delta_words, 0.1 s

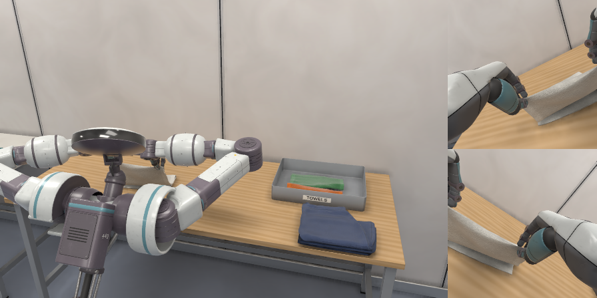R -344 845 1768, -1 94 35, 16 -34 93, 2, tips 22 48 152, 30 70 154, 6 70 154. L -567 839 1811, 13 93 33, -16 35 -92, 0, tips 23 -49 151, 30 -70 154, 6 -70 154. Base. Camera 1799, -1 40 92, 100 2 0

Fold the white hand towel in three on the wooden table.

R left 1 down 2 near 3 tipnear 1 close 2t500508497i499492497m500497499 L left 1 down 2 near 3 tipnear 1 close 1t500491497i500508497m500503498 B500500500
